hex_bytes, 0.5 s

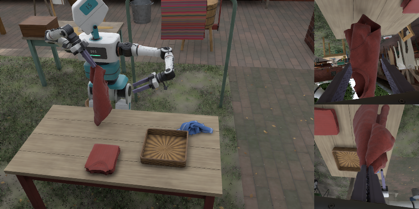R -431 819 1521, 50 85 -14, 27 0 96, 3. L -181 1000 1516, -93 36 -6, 7 0 -100, 70. Base. Camera 2106, -2 60 80, 100 3 0

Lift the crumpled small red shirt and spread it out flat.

800800800800800800F5D800800800800800800745800800800
